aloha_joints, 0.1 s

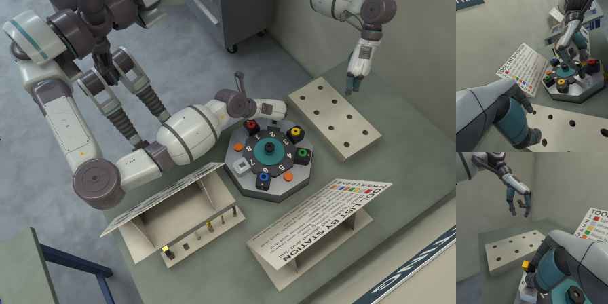R joints 108 18 -94 105 52 -46 81, 631 280 172, -19 44 -88, 88 48 4, 1, tips 22 43 153, 24 74 154, 9 55 79. L joints 92 64 -54 74 106 -78 -54, 773 507 233, 1 -1 -100, -50 86 -1, 24, tips 22 -27 153, 22 -89 155, 8 -54 92. Torso joints 454. Base. Camera 1031 -276 1164, -37 28 -89, 71 70 -7
[1.604, 1.109, -0.937, 1.291, 1.848, -1.368, -0.949, 0.20, 0.022, -0.027, 0.153, 0.022, -0.089, 0.155, 0.008, -0.054, 0.092, 1.879, 0.317, -1.634, 1.840, 0.904, -0.807, 1.417, 0.01, 0.022, 0.043, 0.153, 0.024, 0.074, 0.154, 0.009, 0.055, 0.079, 0.454, 0.000, 0.000, 0.000]

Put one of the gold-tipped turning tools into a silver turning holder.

[1.604, 1.109, -0.937, 1.291, 1.848, -1.368, -0.948, 0.20, 0.022, -0.027, 0.153, 0.023, -0.089, 0.155, 0.008, -0.054, 0.093, 1.854, 0.325, -1.633, 1.833, 0.896, -0.783, 1.412, 0.00, 0.024, 0.053, 0.150, 0.026, 0.064, 0.151, 0.009, 0.055, 0.079, 0.454, 0.000, 0.000, 0.000]
